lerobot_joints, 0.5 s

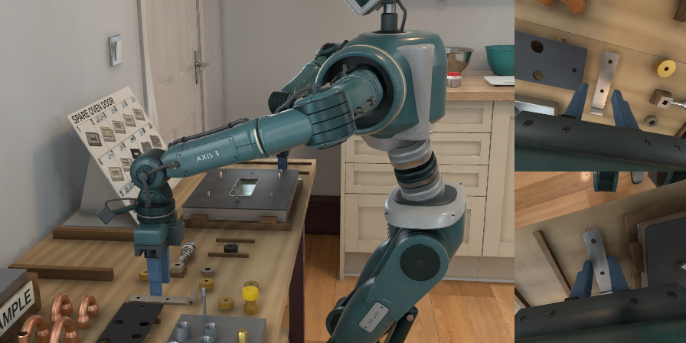R joints 86 48 -108 126 -105 75 -111, 341 -169 14, 1 0 -100, -18 98 -1, 25. L joints 62 96 -80 89 94 -72 4, 321 597 40, 1 0 -100, 21 -98 1, 38. Torso joints 393. Base. Camera -225 1559 558, 33 -90 -28, -94 -34 -2
{"right_j1.pos": 86.1, "right_j2.pos": 48.3, "right_j3.pos": -108.3, "right_j4.pos": 125.5, "right_j5.pos": -105.2, "right_j6.pos": 74.6, "right_j7.pos": -110.7, "right_grip.pos": 23, "left_j1.pos": 61.7, "left_j2.pos": 96.3, "left_j3.pos": -79.6, "left_j4.pos": 88.8, "left_j5.pos": 93.8, "left_j6.pos": -72.0, "left_j7.pos": 4.1, "left_grip.pos": 35, "t1.pos": 392.9, "forward.pos": 0.0, "left.pos": 0.0, "turn_left.pos": 0.0}

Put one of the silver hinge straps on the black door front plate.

{"right_j1.pos": 88.4, "right_j2.pos": 48.9, "right_j3.pos": -106.5, "right_j4.pos": 127.0, "right_j5.pos": -102.1, "right_j6.pos": 76.8, "right_j7.pos": -110.0, "right_grip.pos": 13, "left_j1.pos": 61.7, "left_j2.pos": 96.3, "left_j3.pos": -79.6, "left_j4.pos": 88.8, "left_j5.pos": 93.9, "left_j6.pos": -71.9, "left_j7.pos": 4.0, "left_grip.pos": 35, "t1.pos": 393.0, "forward.pos": 0.0, "left.pos": 0.0, "turn_left.pos": 0.0}
